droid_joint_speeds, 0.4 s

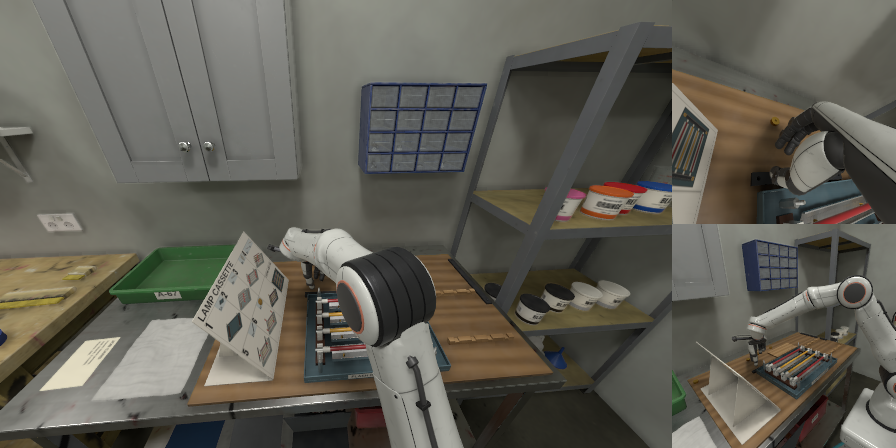R joints -22 26 90 -54 53 61, 726 174 66, 1 1 -100, 88 -48 0, 33, tips 21 39 177, 34 94 178, 9 94 178, -14 57 94, -30 55 85. Torso joints 435. Base. Head -5 28. Camera 33 150 680, 88 -7 -46, -8 -100 0

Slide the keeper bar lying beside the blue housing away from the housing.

[0.00, 0.06, 0.06, -0.05, -0.10, 0.15, 0.76, 0.000, 0.000, 0.000, 0.000, 0.000, 0.000, 0.000, 0.000, 0.000, 0.000, 0.000, 0.000, 0.000, 0.000, 0.000, 0.000, 0.000, 0.000, 0.000, 0.00, 0.00]
